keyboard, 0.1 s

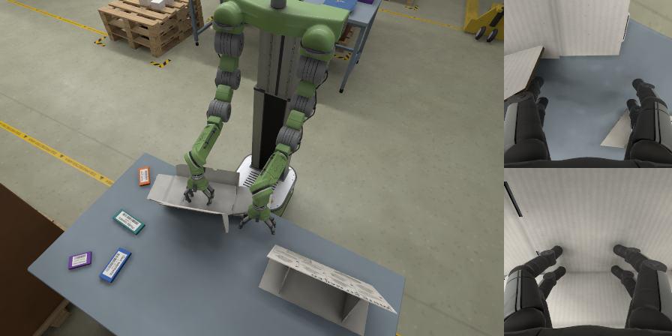R -222 1137 648, -3 98 -21, 99 -1 -17, 75, tips 19 -45 147, 18 46 147, -18 46 147, -18 -45 147. L 53 1126 507, -2 99 -14, 98 -1 -18, 126, tips 18 74 146, 18 -74 147, -18 -74 147, -18 74 147. Base. Camera 1959, 2 80 59, 100 -2 0

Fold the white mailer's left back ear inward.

R> z2 L> d1 r3 w14
